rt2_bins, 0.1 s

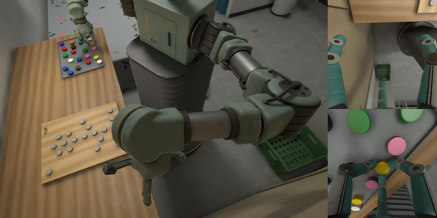R 133 -616 803, 0 0 -100, -91 42 0, 26, tips 0 -21 146, 19 11 146, -18 10 146. L 496 329 1078, 0 0 -100, 0 -100 0, 142, tips 0 82 147, 71 -41 147, -71 -41 147. Base. Camera 557 441 1574, -37 -37 -85, -66 75 -4

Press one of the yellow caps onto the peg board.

0 129 129 136 128 128 128 235 128 128 128 128 128 128 128 128 128 128 128 128 128 128 128 0 128 128 128 128 128 128 128 128 128 128 128 128
